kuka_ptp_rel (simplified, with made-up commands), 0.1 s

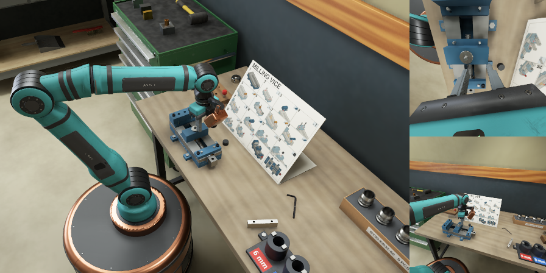R joints 16 -28 126 0 82 62, 360 -84 932, 0 0 -100, 98 21 0, 40. Camera -142 -941 1842, 36 62 -70, 87 -50 1

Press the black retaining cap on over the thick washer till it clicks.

PTP_REL {A1 0.22, A2 2.27, A3 -0.47, A4 0.07, A5 -1.75, A6 2.80}
